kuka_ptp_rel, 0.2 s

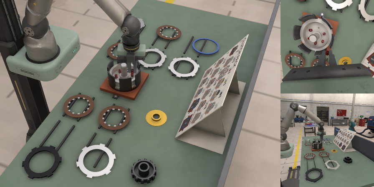R joints -3 23 -9 105 4 52 64, 527 -33 134, 0 0 -100, 95 32 0, 11. Torso joints 520. Base. Camera 1011 -1057 1178, -28 63 -73, 92 39 -1

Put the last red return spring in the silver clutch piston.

PTP_REL {A1 -3.54, A2 -3.83, A3 0.35, A4 4.36, A5 -0.74, A6 -0.45, A7 4.93}
GRIP(7.1)
